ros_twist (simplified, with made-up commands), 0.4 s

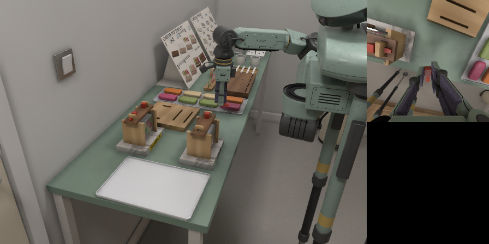R 515 -152 151, 0 0 -100, 26 -97 0, 15. Base. Camera 287 972 694, 28 -83 -49, -95 -32 0

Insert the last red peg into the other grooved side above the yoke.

twist: {linear: {x: 0.032, y: 0.128, z: 0.057}, angular: {x: 0.00, y: 0.00, z: -1.37}}
gripper: {position: 0.010}
cmd_vel: {linear: {x: 0.000, y: 0.000}, angular: {z: 0.000}}
